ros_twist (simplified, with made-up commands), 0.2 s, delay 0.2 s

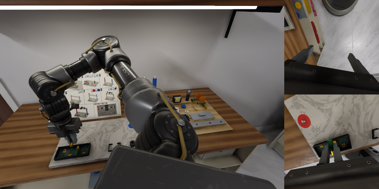R 466 -356 78, 0 0 -100, -95 -30 0, 13. L 527 -7 226, 0 0 -100, 0 100 0, 110. Base. Head -75 34. Camera 72 -86 574, 21 -80 -56, -97 -25 0

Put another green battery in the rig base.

right_twist: {linear: {x: 0.001, y: 0.016, z: -0.022}, angular: {x: 0.00, y: 0.00, z: 0.03}}
right_gripper: {position: 0.000}
left_twist: {linear: {x: 0.000, y: 0.000, z: 0.000}, angular: {x: 0.00, y: 0.00, z: 0.00}}
left_gripper: {position: 0.110}
cmd_vel: {linear: {x: 0.000, y: 0.000}, angular: {z: 0.00}}
head: {pan: 0.00, tilt: 0.00}
